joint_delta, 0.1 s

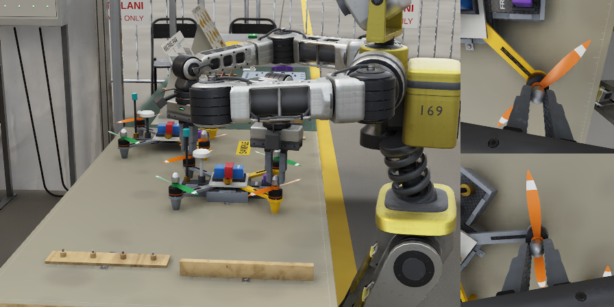R joints 91 29 -97 76 -88 84 -16, 528 -151 86, 0 0 -100, 90 -44 0, 18. L joints 88 22 -95 130 -95 87 16, 263 38 85, 0 0 -100, -100 3 0, 18. Torso joints 420. Base. Camera -35 1641 619, 23 -93 -28, -97 -25 0

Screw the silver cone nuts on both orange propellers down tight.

R498502499503497495809483 L511499488501502486194482
